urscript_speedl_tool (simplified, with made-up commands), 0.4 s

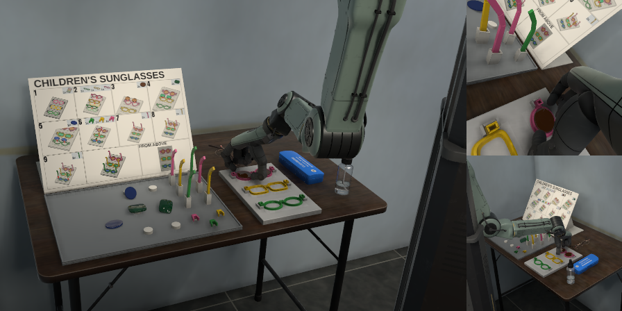R 71 705 1354, 0 100 0, -81 0 58, 32, tips 22 22 130, 22 92 130, 8 53 83, -13 50 74. Base. Camera 722, 3 43 90, 100 -6 0

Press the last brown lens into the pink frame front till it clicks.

speedl(in_tool([-0.002, 0.065, -0.017, -0.13, 0.00, 0.00]), a=5)
rq_move(189)
set_thumb([0.000, 0.003, -0.003])
set_index([0.000, -0.003, 0.000])
set_middle([0.000, -0.001, 0.009])
set_ring([0.000, -0.004, 0.008])
set_base([0.000, 0.000, 0.000])
